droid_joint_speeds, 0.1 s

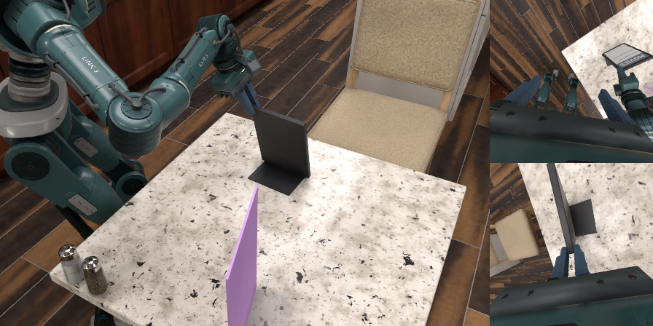R joints 49 58 -54 121 53 -88 105, 458 -255 192, 38 -2 -92, -72 -63 -29, 11. L joints 114 5 -90 74 -67 98 -109, 449 -34 419, 0 0 -100, 0 -100 0, 110. Torso joints 413. Camera 200 -1150 769, 20 75 -62, 96 -26 -1

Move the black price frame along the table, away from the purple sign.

[0.00, 0.00, 0.00, 0.00, 0.00, 0.00, 0.00, 0.63, 0.00, 0.00, 0.00, 0.00, 0.00, 0.00, 0.00, 0.00, 0.000]
